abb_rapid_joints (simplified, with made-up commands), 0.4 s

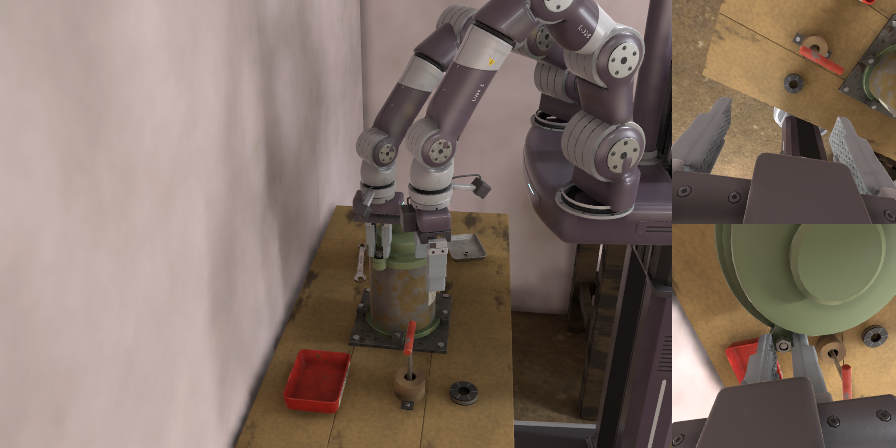R joints -36 47 21 72 0 40 132, 445 93 968, 0 0 -100, -99 10 0, 18. L joints 25 8 27 113 0 32 -13, 346 320 1073, -1 0 -100, 21 -98 0, 94. Torso joints 819. Base. Camera 355 1351 1728, 12 -87 -48, -99 -11 -5
T_ROB_R: MoveAbsJ [-36.2,46.7,21.5,72.1,0.1,39.8,131.9], v10, fine, tool0;
T_ROB_R: g_MoveTo 18.3;
T_ROB_L: MoveAbsJ [24.6,8.2,26.8,113.3,0.0,32.0,-12.8], v10, fine, tool0;
T_ROB_L: g_MoveTo 94.0;
Set_torso [818.8];
Set_base [0.0,0.0,0.0];

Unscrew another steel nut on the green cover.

T_ROB_R: MoveAbsJ [-36.3,46.5,21.6,72.1,-0.1,39.8,109.5], v10, fine, tool0;
T_ROB_R: g_MoveTo 0.3;
T_ROB_L: MoveAbsJ [24.6,8.2,26.8,113.4,0.0,32.0,-12.8], v10, fine, tool0;
Set_base [0.1,-0.1,0.0];
